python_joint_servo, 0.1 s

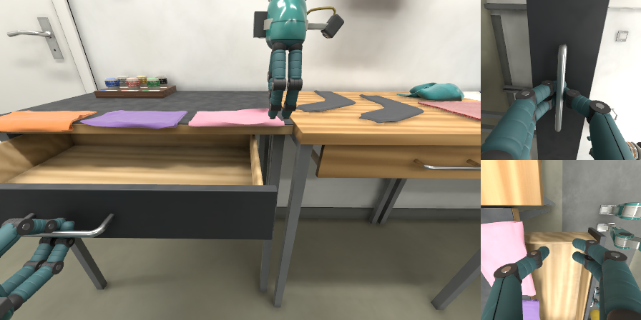R joints 105 45 -67 91 -93 94 66, 533 -64 866, 1 1 -100, -100 -4 -1, 35, tips 0 -27 146, 12 26 147, -12 26 147. L joints -14 10 -4 120 -133 -8 -39, 391 276 716, 100 1 -8, 8 0 100, 0, tips 0 4 143, 12 0 145, -12 -1 144. Torso joints 391. Base. Head 0 29. Camera 188 0 943, 88 0 -48, 0 -100 0
right.servo_j([1.832, 0.791, -1.162, 1.591, -1.621, 1.636, 1.152])
right.gripper.move(0.035)
right.move_thumb(0.000, -0.027, 0.146)
right.move_index(0.012, 0.026, 0.147)
right.move_middle(-0.012, 0.026, 0.147)
left.servo_j([-0.250, 0.173, -0.078, 2.089, -2.316, -0.142, -0.687])
left.gripper.move(0.000)
left.move_thumb(0.000, 0.004, 0.143)
left.move_index(0.012, 0.000, 0.145)
left.move_middle(-0.012, -0.001, 0.144)
torso.move(0.391)
base.move(0.000, 0.000, 0.000)
head.move(0.000, 0.498)

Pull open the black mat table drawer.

right.servo_j([1.832, 0.794, -1.161, 1.596, -1.620, 1.636, 1.155])
left.servo_j([-0.283, 0.189, -0.101, 2.099, -2.319, -0.171, -0.682])
left.move_thumb(0.000, -0.020, 0.128)
left.move_index(0.012, 0.017, 0.134)
left.move_middle(-0.012, 0.013, 0.135)
head.move(-0.002, 0.498)
